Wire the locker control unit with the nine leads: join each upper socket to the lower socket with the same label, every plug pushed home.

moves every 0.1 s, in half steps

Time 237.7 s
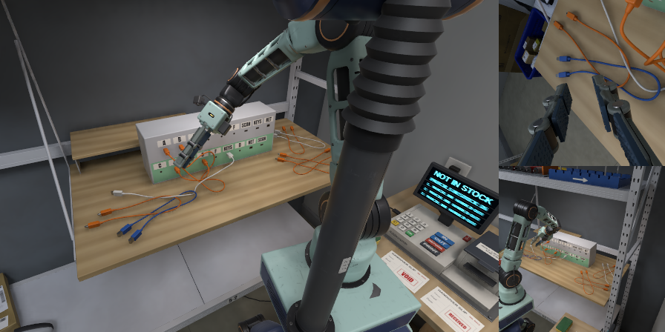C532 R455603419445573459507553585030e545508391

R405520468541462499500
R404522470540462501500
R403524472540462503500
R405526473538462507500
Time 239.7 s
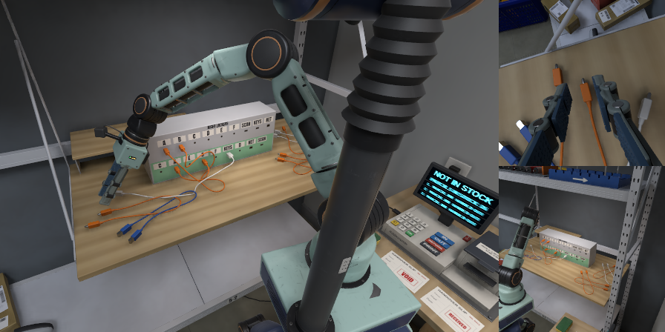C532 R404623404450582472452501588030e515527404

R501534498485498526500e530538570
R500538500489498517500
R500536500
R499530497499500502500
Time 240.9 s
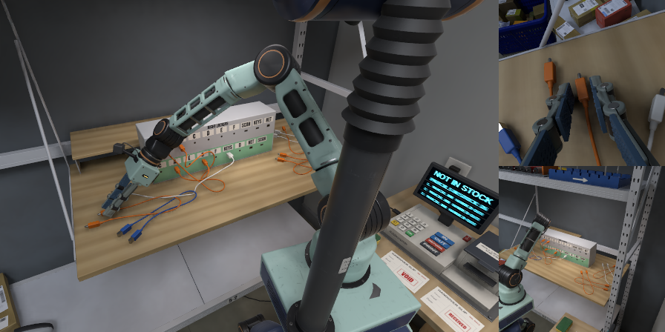C532 R404635404438570465451500587018e519536417

R500502500
hold
hold
R500494500
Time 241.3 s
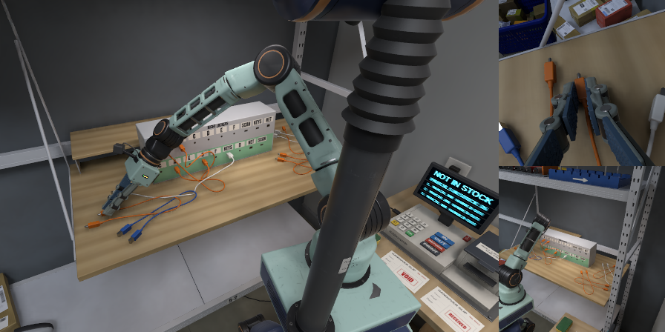C532 R404635403438570465451500587012e519537417

R502480501
R505464504500506500500
R510450508500514500500
R514442514497528501500
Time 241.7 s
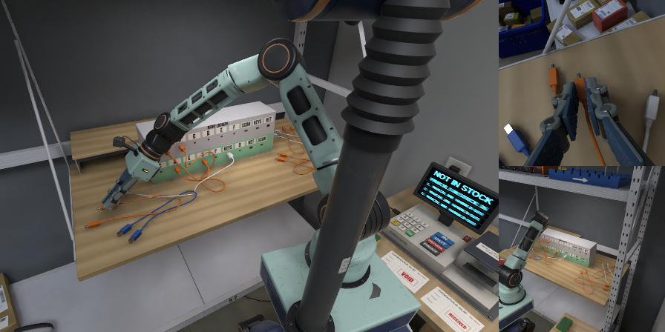C532 R405630404437570467453500588012e522531414

R522440520496544500500
R529446525493552501500
R536450529490558504500
R541456532486558507500
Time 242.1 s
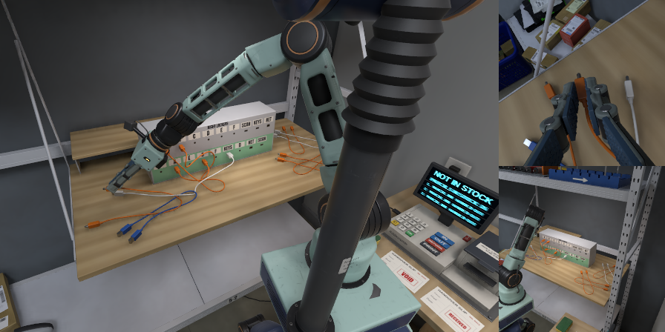C532 R411616409427568490491505600012e533518404

R546464531482556508500
R550470531478556506500
R553476530478556506500
R555490531482558501500e532476468
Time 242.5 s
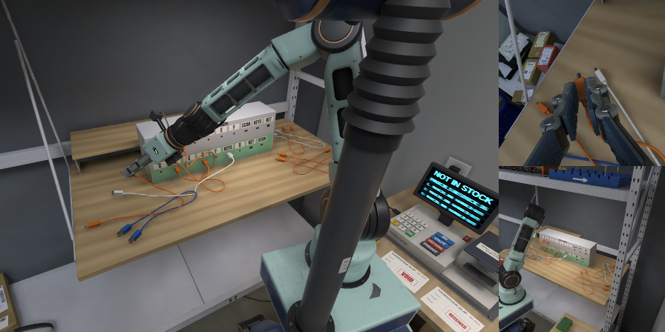C532 R422609416424564513533520592012e546513401

R555512535490558494500e498470441
R547530534500556485500e465476436
R537540530508556480500e443494464
R534548527516550476500
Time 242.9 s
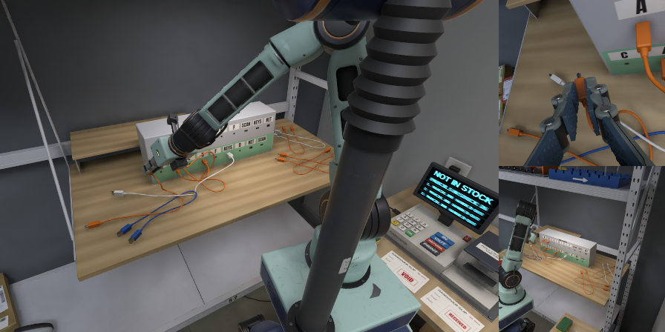C532 R433614423441569541570518569012e541509391

R533550524520542476500
R528546522516530481500
R519536516510514491500
R514526512503506497500
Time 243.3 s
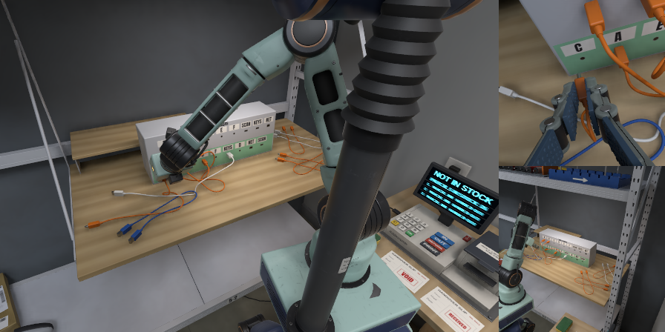C532 R439624428462570560585501553012e529515395

R507512505
hold
hold
R488504513501498498500
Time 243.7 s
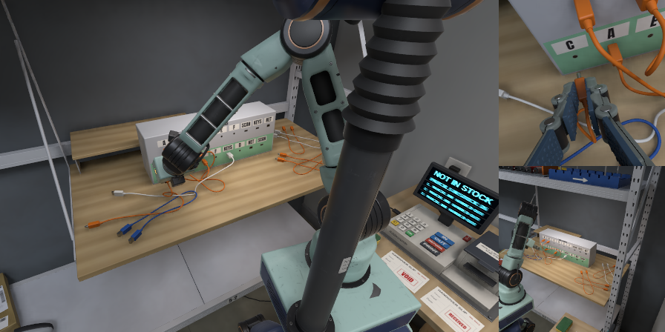C532 R440625428463570560585501552012e529515396

R481506527
R483504526
R489500517500498500500
R490498513
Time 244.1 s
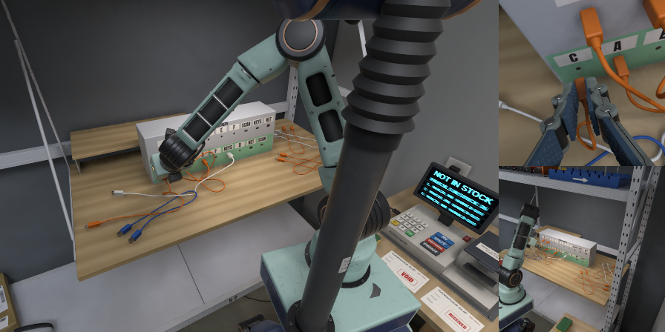C532 R437626433463571560585500553012e527517399

R491500511
R494500510
R493500512
R488502513
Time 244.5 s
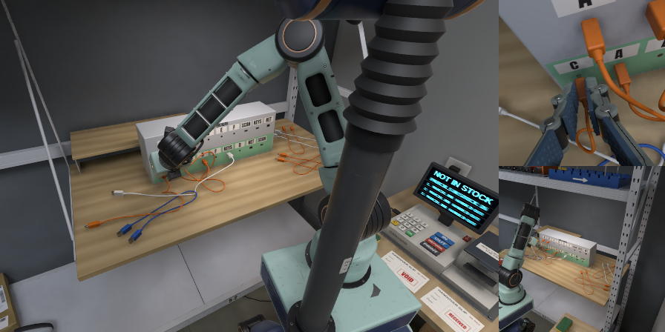C532 R436626435463571560585499553012e527518400

R488502514
R487502516
R487502516
R488502513
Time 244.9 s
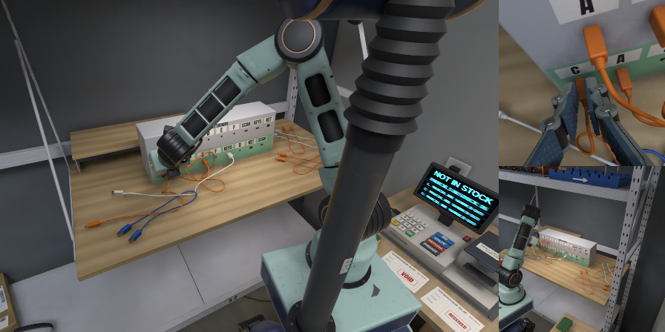C532 R435626436463571560585500553012e527519400

hold
hold
R494502504
R500502496
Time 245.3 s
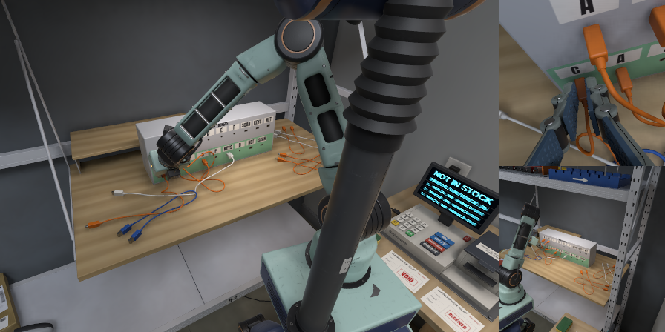C532 R435626436463571560585499553012e527518400

R500502494
hold
hold
R500502496500500500518
hold
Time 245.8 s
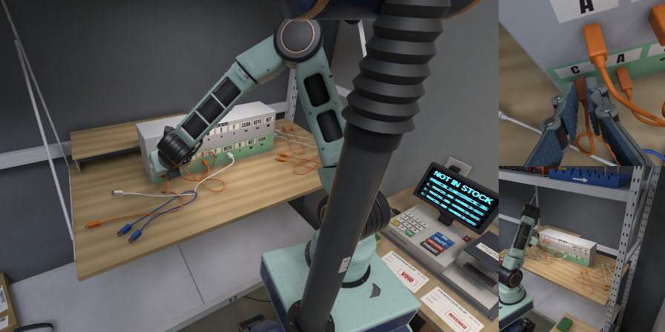C532 R435626436463570561585499553012e526518400

hold
hold
hold
hold
R505492493
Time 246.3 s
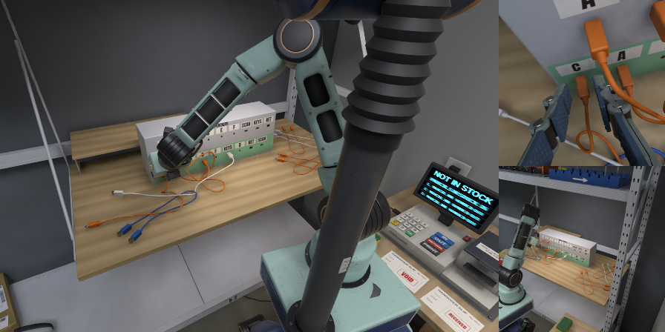C532 R435626435463570561585500553030e526518400

R514480482
R522466466e529472471
R530456452
R527452444498492499500
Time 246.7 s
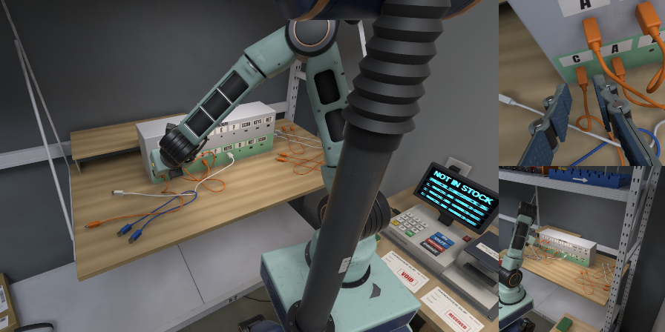C532 R439621430462570560585500553030e532513393

R514452439498480499500
R501466444497466501500
R488484454497450501500
R484500465496442500500
